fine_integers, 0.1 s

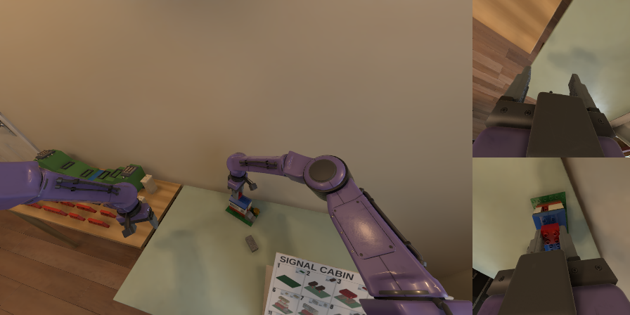R 599 -69 132, 0 -1 -100, 76 -65 1, 30. L 475 325 141, 0 0 -100, 9 -100 0, 73. Base. Camera 134 -9 769, 75 -8 -65, -11 -99 0
59865,-6902,13160,28489,13076,31,3049,47470,32479,14142,-31375,-1470,-21,7348,0,0,0

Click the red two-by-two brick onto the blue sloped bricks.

59883,-6897,12892,28514,13068,19,0,47479,32479,14146,-31373,-1474,-23,7348,-1,0,-1
